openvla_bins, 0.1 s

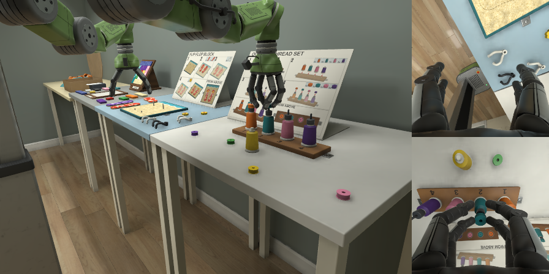R 184 -104 842, 5 95 32, -60 -23 77, 18, tips 19 -17 147, 18 17 147, -18 18 147, -18 -18 147. L -302 -182 1096, 5 95 32, 99 -9 12, 126, tips 18 74 147, 18 -74 147, -18 -74 147, -18 74 147. Base. Camera 297, -5 -95 -32

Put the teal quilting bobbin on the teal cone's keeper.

128 132 129 128 128 128 38 128 128 128 128 128 128 128 128 128 128 128 128 128 128 128 128 128 128 255 128 128 128 128 128 128 128 128 128 128 128 128 128 128 128
